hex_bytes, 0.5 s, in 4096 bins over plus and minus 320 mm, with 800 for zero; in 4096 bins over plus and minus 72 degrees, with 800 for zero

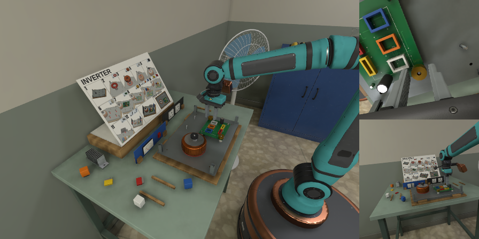R 148 496 726, 0 100 -1, -80 0 60, 31. Base. Camera 1385, -1 58 82, 100 1 0

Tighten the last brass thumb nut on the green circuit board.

8038018008077FA16BB6B800800800
